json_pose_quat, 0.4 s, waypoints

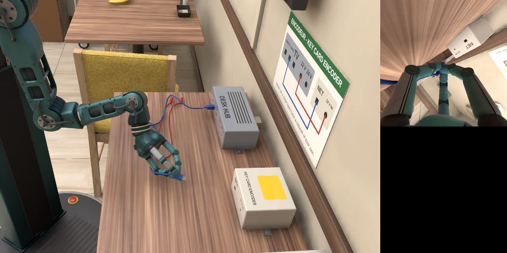R 519 94 68, 92 -16 -36, 39 29 87, 4, tips 0 -15 152, 2 1 149, -12 7 151. Base. Camera 887 -583 855, -35 70 -62, 87 49 7
{"arm": {"position": [0.519, 0.094, 0.068], "rotation": [0.491, 0.526, 0.635, 0.280], "gripper": 0.004, "thumb": [0.000, -0.015, 0.152], "index": [0.002, 0.001, 0.149], "middle": [-0.012, 0.007, 0.151]}, "base": [0.000, 0.000, 0.000]}

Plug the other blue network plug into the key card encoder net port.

{"arm": {"position": [0.531, 0.086, 0.065], "rotation": [0.486, 0.419, 0.730, 0.236], "gripper": 0.000, "thumb": [0.000, -0.002, 0.145], "index": [-0.010, -0.006, 0.140], "middle": [0.005, -0.003, 0.141]}}
